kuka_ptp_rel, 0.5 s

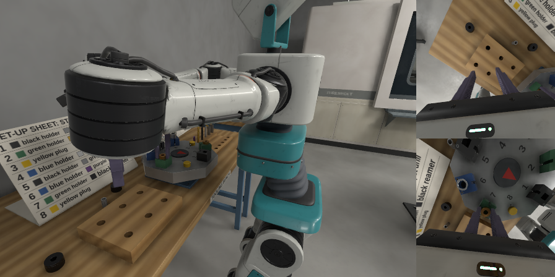R joints 93 -6 -96 75 -85 84 -33, 420 106 132, 0 0 -100, -91 -40 0, 27. L joints 110 79 -103 121 -83 94 -92, 362 361 193, 0 0 -100, 73 -69 0, 60. Torso joints 380. Base. Camera -45 691 472, 40 -85 -35, -90 -43 2

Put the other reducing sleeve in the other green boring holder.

R: PTP_REL {A1 0.79, A2 1.34, A3 0.53, A4 0.68, A5 0.06, A6 -0.21, A7 3.61}
R: GRIP(41.4)
L: PTP_REL {A1 -0.01, A2 -0.06, A3 -0.01, A4 -0.01, A5 -0.01, A6 -0.01, A7 0.04}
